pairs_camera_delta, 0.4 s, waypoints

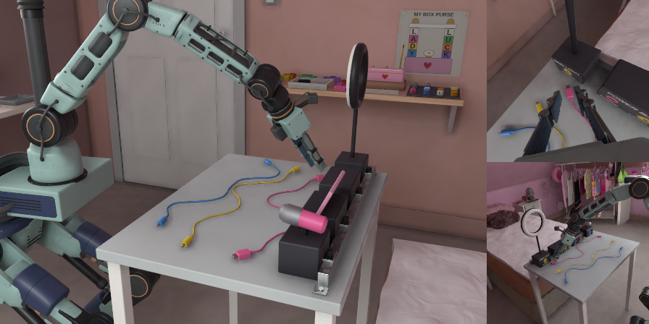R 194 -2 1307, 51 68 52, 46 30 -84, 33. Base. Camera 488, 0 -94 -33

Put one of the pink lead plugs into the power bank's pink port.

position x=+6 y=+30 z=+12 rotation rx=+0.1 ry=+0.2 rz=-0.5 | base forward=+0 left=+0 turn_left=+0.0
